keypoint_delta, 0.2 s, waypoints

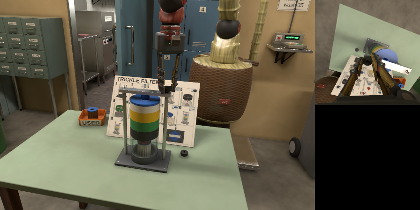R 44 244 734, 0 100 0, -98 0 -19, 28. Camera 572, 1 40 92, 100 -4 0

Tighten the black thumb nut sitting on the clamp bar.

R500500500490500485506500521
